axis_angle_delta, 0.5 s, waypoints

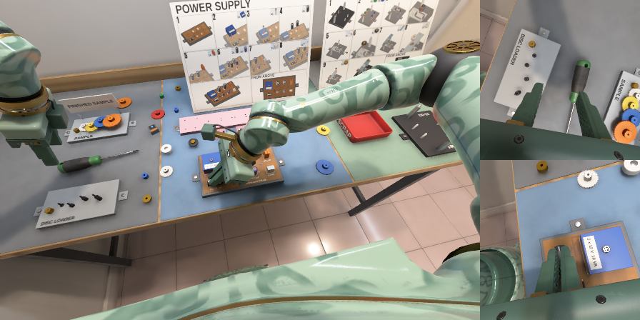R 384 4 40, 0 58 -81, 100 -1 -1, 5. L 476 331 136, -5 36 -93, 99 14 1, 46. Base. Head -12 58. Camera 162 -15 464, 52 -11 -85, -21 -98 0

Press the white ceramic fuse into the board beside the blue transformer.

right position: 0.1 0.0 -0.4; rotation: -0.52 -0.15 0.84 0.2; gripper: 0.0
left position: 0.1 0.0 -0.1
base: 0.0 0.0 0.0
